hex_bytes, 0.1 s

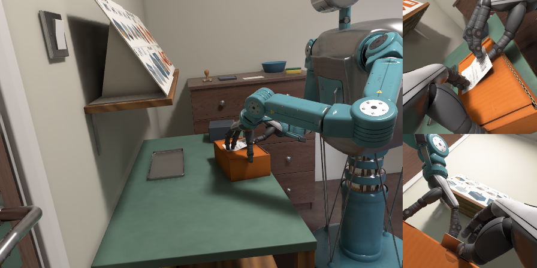R 140 343 1060, -81 40 -43, -41 -91 -9, 10, tips 15 32 123, 21 57 125, 3 57 125. L 95 363 970, -11 99 6, 43 10 -90, 96, tips 15 12 123, 22 -105 124, 4 -108 125. Base. Camera 1205, -3 28 96, 100 9 0

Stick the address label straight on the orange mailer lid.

800800800800800800EBF8008008008008008008008008008008008008008008000008008008008008008007FC80F800800800800
